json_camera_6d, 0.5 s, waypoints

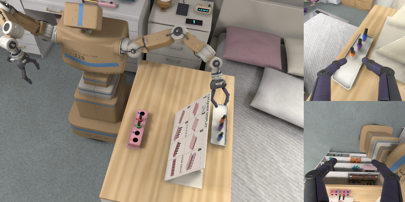R -661 -149 1573, 20 58 79, 18 -81 55, 89, tips 0 -53 146, 0 52 147. L 387 17 1578, 18 96 22, -94 24 -23, 37, tips 0 27 146, 0 -27 147. Base. Camera 1404, 5 -57 -82
{"right": {"position": [-0.661, -0.149, 1.573], "rotation": [-0.962, -0.029, 0.270, 0.180, -0.812, 0.554], "gripper": 0.089, "thumb": [0.000, -0.053, 0.146], "index": [0.000, 0.052, 0.147]}, "left": {"position": [0.387, 0.017, 1.578], "rotation": [0.273, 0.168, -0.947, -0.944, 0.236, -0.230], "gripper": 0.037, "thumb": [0.000, 0.027, 0.146], "index": [0.000, -0.027, 0.147]}, "base": [0.000, 0.000, 0.000]}

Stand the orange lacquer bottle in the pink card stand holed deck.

{"right": {"position": [-0.661, -0.149, 1.573], "rotation": [-0.962, -0.028, 0.271, 0.179, -0.813, 0.553], "gripper": 0.089, "thumb": [0.000, -0.053, 0.146], "index": [0.000, 0.053, 0.147]}, "left": {"position": [0.405, 0.055, 1.562], "rotation": [0.282, 0.152, -0.947, -0.936, 0.262, -0.237], "gripper": 0.038, "thumb": [0.000, 0.028, 0.146], "index": [0.000, -0.026, 0.146]}, "base": [0.000, 0.000, 0.000]}
